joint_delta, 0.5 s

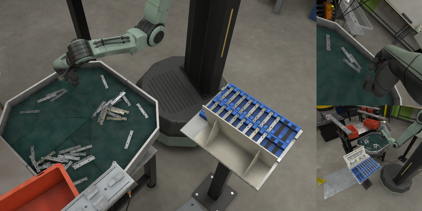R joints -18 15 100 -38 -107 70, 592 40 57, -1 1 -100, 40 -92 -1, 5, tips 22 38 129, 24 74 131, 8 52 90, -14 48 80. Torso joints 452. Base. Camera 620 923 1010, -26 -52 -81, -89 45 -1

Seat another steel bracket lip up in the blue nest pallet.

R525520458504528506499t500500500i500500500m500500500r500500500 B500500500
